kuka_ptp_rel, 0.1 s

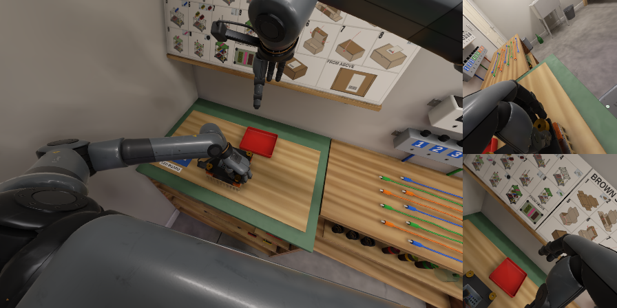R joints 95 44 -62 101 -111 93 -105, 502 51 454, 0 0 -100, 100 0 0, 96, tips 17 -13 122, 29 106 123, 6 107 125, -18 107 121. L joints 30 57 -58 120 79 -54 -40, 410 80 104, -1 1 -100, 8 100 0, 19, tips 17 -29 123, 25 -63 123, 6 -66 124, -13 -41 60. Torso joints 771. Base. Head 16 56. Camera 118 22 714, 54 15 -83, 28 -96 0

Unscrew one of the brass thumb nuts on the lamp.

R: PTP_REL {A1 0.07, A2 -0.13, A3 -0.03, A4 -0.08, A5 -0.02, A6 0.05, A7 0.04}
L: PTP_REL {A1 -4.72, A2 -0.69, A3 0.97, A4 2.06, A5 -13.26, A6 0.97, A7 15.02}
L: GRIP(4.2)
L: SET_ring({ring_x 0.0, ring_y -1.0, ring_z -0.9})
